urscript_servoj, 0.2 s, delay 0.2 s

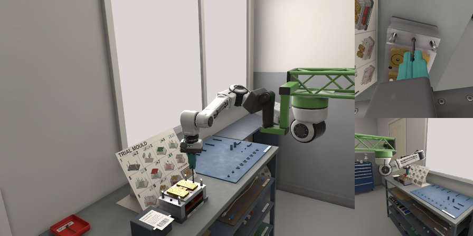R joints 16 108 -94 112 105 -80 163, 759 269 169, 0 -1 -100, -93 -37 0, 4. Torso joints 390. Base. Camera 116 1240 717, 57 -78 -26, -81 -58 -6
servoj([0.2789, 1.8804, -1.6421, 1.9575, 1.8307, -1.3991, 2.8363])
rq_move(244)
set_torso([0.390])
set_base([0.000, 0.000, 0.0000])

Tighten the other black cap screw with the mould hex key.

servoj([0.2858, 1.8578, -1.6005, 1.9566, 1.8211, -1.4420, 2.4120])
rq_move(255)
